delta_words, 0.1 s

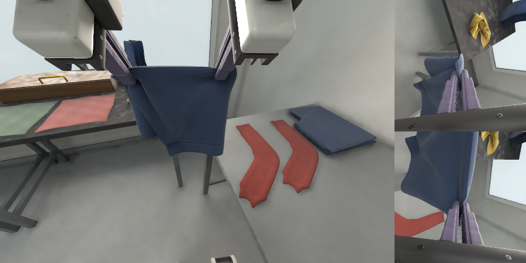R 53 101 306, -10 76 64, -7 -65 76, 7. L -147 102 284, -9 77 64, -6 -64 76, 7. Base. Head -6 43. Camera 441, 0 68 73, 100 0 0

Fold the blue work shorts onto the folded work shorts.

R right 0 tipaway 0 open 1 L right 0 tipaway 0 close 3 B503500500
